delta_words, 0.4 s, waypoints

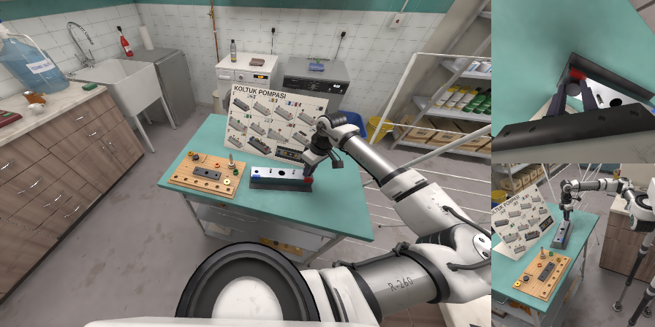R 251 509 405, 0 100 0, -82 0 -57, 26. Camera 1466, 0 75 66, 100 0 0

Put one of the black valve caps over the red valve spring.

R left 1 ccw 1 open 15
